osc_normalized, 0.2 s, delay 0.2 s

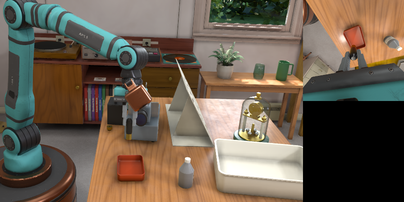R 685 -195 178, 6 -21 -98, 96 28 0, 21. Camera 1094 -1246 725, -28 88 -38, 95 32 5

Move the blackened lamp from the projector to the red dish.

[0.001, -0.008, -0.074, -0.005, -0.001, 0.009, 0.75]
